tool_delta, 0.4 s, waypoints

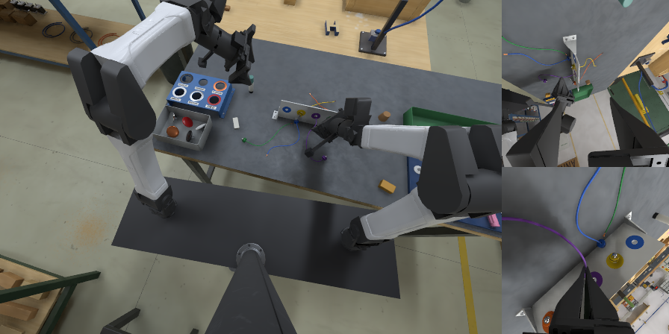R 244 618 398, -13 73 67, -55 -62 57, 1. L -4 442 499, 80 60 7, 12 -27 96, 75. Camera 680, 0 93 36, 100 0 0

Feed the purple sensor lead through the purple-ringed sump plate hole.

R497504500498499500499 L500500500500500500500
